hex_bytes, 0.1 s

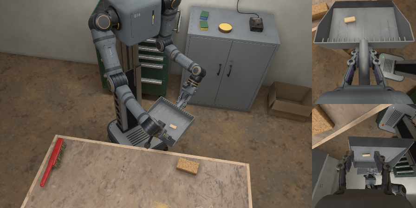R 70 1156 773, 31 86 40, -79 0 61, 58. L 170 1203 999, -45 71 -55, -77 0 63, 20. Camera 1299, 2 76 64, 100 -3 0

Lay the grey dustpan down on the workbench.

70378686B80E7D481272C800800800800800800FFF
